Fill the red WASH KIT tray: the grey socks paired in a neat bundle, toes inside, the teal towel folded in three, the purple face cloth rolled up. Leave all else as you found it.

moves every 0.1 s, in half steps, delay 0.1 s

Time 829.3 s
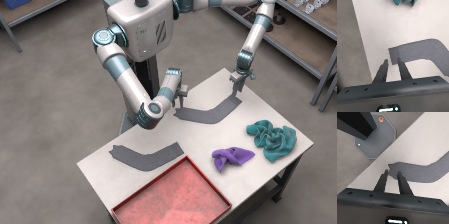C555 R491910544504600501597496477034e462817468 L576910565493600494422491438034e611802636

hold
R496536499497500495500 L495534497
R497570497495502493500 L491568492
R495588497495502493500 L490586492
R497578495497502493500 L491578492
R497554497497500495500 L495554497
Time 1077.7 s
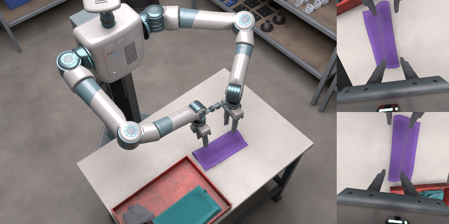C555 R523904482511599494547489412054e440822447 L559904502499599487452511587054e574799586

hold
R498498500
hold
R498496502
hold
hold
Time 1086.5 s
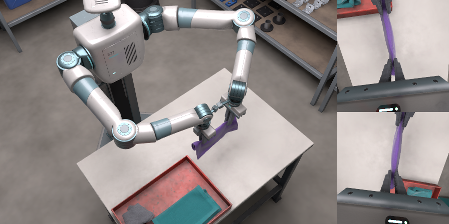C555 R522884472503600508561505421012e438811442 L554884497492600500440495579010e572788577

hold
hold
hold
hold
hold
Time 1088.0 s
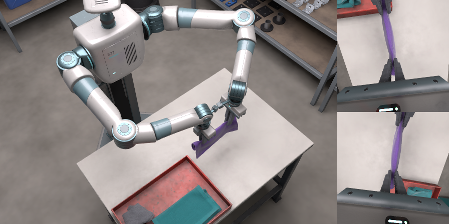C555 R522884472503600508561505421012e438811442 L554884497492600500440495579010e572788577

hold
hold
R454496486 L456496487500500502500
R412494471502500498500 L414494471
R376492459 L378492460500500502500e483496435
R361490454503500497500 L361490454498500502500e477490424
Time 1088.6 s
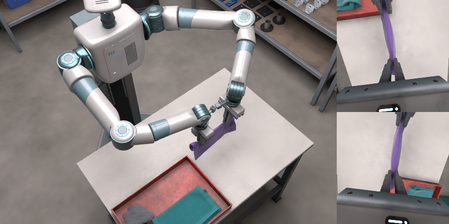C555 R515884470503600508561505421012e429811436 L548884495491600499440495580010e571788572

R359492454 L359492454
R361494452502500498500 L361496452497498503500
R365500451 L365500451
R366504447504500501500 L366504447499500504500e456506399
R367512441 L367510441e448510391
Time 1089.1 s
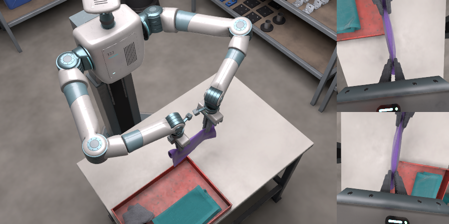C555 R488883460505599510561504421012e402812424 L521883485490599498439495579010e565787555

R368516437 L368516437e442514389
R369520435 L369520435502500502500e434520388
R373524434502500502500 L373524434e429528391
R379526433 L379526433e422530394
R389528433503500503500 L389528433502500502500e421534401
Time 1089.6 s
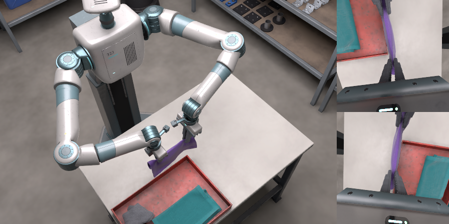C555 R463887447505599511561506421012e375812420 L496887472489599499440494580010e552791533

R418534435505498505500 L418534435503500505500e431540420
R450540438507498506500 L450538436505500505500
R489546438507498508500 L489546438507500508500
R519550441507500508500 L521550439505500507500
R540550439503500505500 L539552441503500505500
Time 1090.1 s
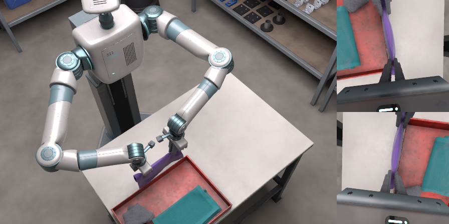C555 R451894434502599515562511422012e367815420 L484894459486599503440489579010e541799521

R548548439 L548550439
R548544437497500497500 L548546439497500497500
R548542437491500494500 L548544437493498494500e468536477
R548542439486502491500 L550540439486498489500
R550540439480502488500 L550538439481498486500
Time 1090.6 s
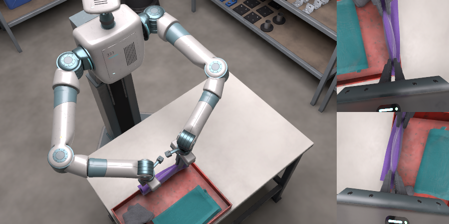C555 R460904421502599515561511422012e376820421 L493904446485599502440489579010e536808517

R547536441477504483500e522516505 L549536441475498482500
R545532444474502480500 L547532444473496482500
R533522460479502483500 L531522460479498485500
hold
hold
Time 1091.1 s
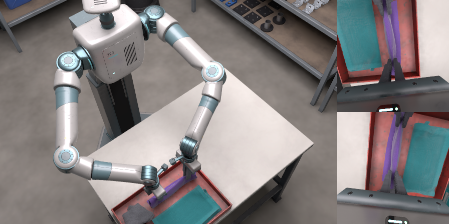C555 R468911410512599501560494421012e378822422 L501911435496599488439507579010e534810516

R502500498496500499497
R502498502498500500500 L502498502
hold
hold
hold
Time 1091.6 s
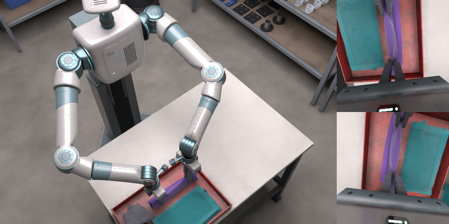C555 R469911409513599499560491421011e378823422 L502911434497599487439509579010e534810516

hold
hold
L503498505
R503498505
L503500505
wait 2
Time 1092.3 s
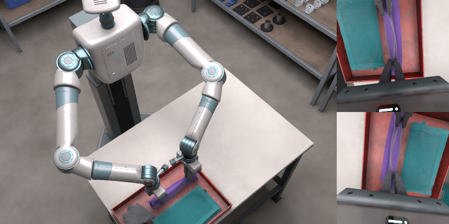C555 R469911410513599499560491421011e378823422 L502911435497599487439509579010e534810516

hold
R497500505490502492500 L499500506490498490500
R494504509479504483500 L498504510477496483500
R489508514468504477500 L493508513469496475500e511474506
R488508518465504474500 L490510516465496474500e507480504
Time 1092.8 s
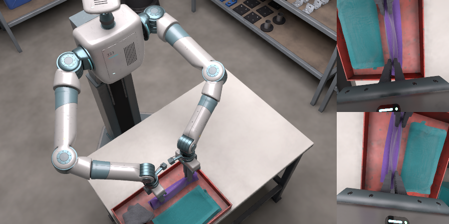C555 R469912410519598491558481421011e373824422 L502912435504598478439520576010e536808517

R488512520465504472500 L488512518465496474497
R487516522465504472500 L488518520465496474500
R485520523465504472500 L488520520465496474500
R484520525467504473500 L486522519467496474500
R488514520476504480500 L489514514473496482500
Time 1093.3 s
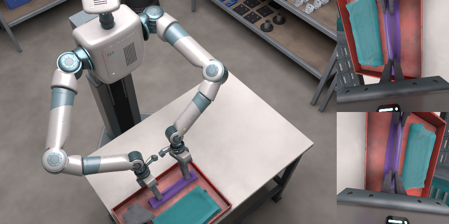C555 R466916414536588468550453427011e361832425 L500916439522588457443547567009e536810517

L492506509
R499500506493502494500
hold
hold
hold
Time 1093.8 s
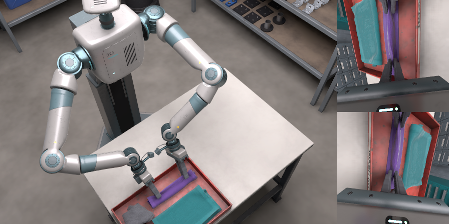C555 R465917416540583462546446430011e358835426 L499917439526583451444554563009e535813517

hold
hold
R500498502500500500509 L500496502500500500511
R499496504500500500529 L499494504500500500531
R499492506 L499492506
R496486507500500500506 L496486507500500500506
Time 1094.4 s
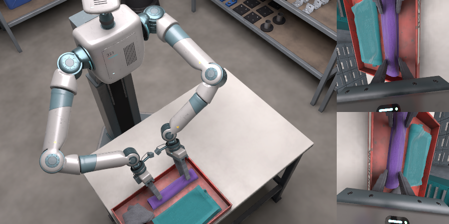C555 R465917416540583462546446430040e358835426 L498917440526583452444554563040e535813517

R491470514e497482495 L491472514e502478498
R485454523 L485456523e504466499
R476434534503498503500 L476434534503500503500e510450502
R470418543507498508510 L470418543507502506509e513436505
R468402544516498514500 L468402546516502512500e520416510
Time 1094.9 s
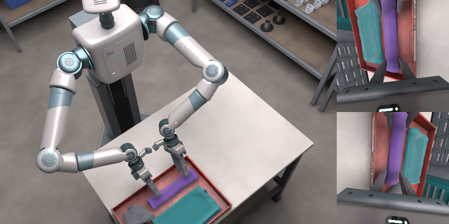C555 R461908420540584464547447429056e355829425 L495908444525584453444553564055e537805517

R468396546524498520507e497452487 L467396550525504518508e521404515
R468390544530496525500e505418478 L467390548530504523500e520398521
R470388545535494526508e513410478 L465388548535504528507e520400523
R470384545535494528500 L463386547535504528500
R470390545535494526500 L464390545535504528500
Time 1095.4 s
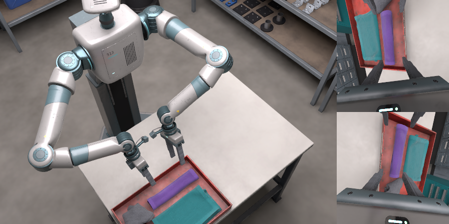C555 R455888428527594481555468423071e355814421 L489888453512594469440532573070e541786521

R478418534526496520500 L472418535526504522500
R487450522
L491480512
L497492505
hold
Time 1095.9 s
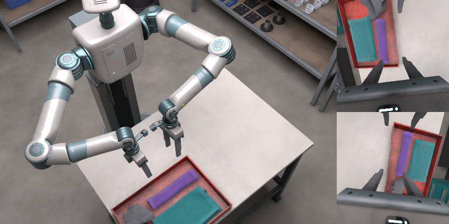C555 R452877431519598492559482421071e356807420 L485878457502598480439517577070e542780524

hold
L531514478498500500486
L559532451498500500472
L587546429e508550500
L595552420496500499486e505552497
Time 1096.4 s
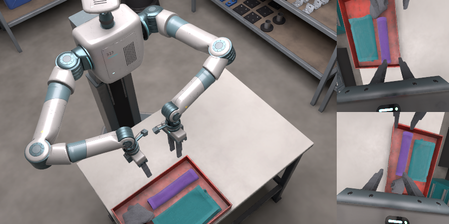C555 R452877432519598492559482421071e356807420 L492881451502598480439517577042e543784524

L599552417e499552494
L598550416494500501486e494556489
L598550416
L598552416494498501486
L595554418
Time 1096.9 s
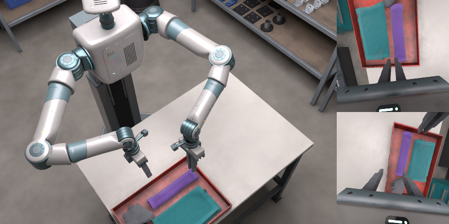C555 R452877432519598492559482421071e356808420 L511892434502597478438518577000e542795522

L590558423494498499500
L576564432
L561572443
L542576456e445574468
L529578467
